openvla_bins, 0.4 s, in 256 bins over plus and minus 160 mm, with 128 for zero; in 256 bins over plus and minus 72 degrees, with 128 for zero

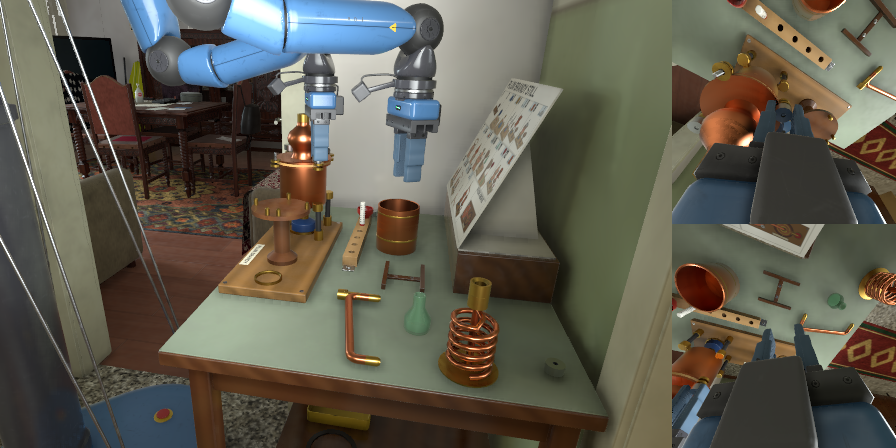R 122 -89 759, -2 94 35, 31 34 -89, 30. L -34 -146 911, -2 94 35, 19 35 -92, 24. Base. Camera 1176, 2 -94 -35

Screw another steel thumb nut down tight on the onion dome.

128 128 128 128 128 128 81 128 128 128 127 185 150 0 128 128 128
